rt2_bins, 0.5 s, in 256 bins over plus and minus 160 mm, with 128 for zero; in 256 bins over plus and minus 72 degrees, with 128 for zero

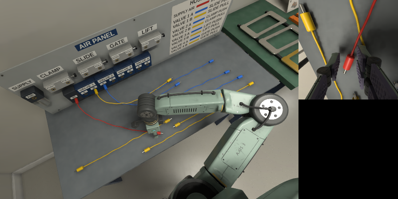R 510 -21 33, -14 0 -99, 95 -29 -14, 28. Base. Camera 338 38 753, 42 -15 -89, -48 -88 -8

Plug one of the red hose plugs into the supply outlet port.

0 128 128 120 128 128 128 255 128 128 128
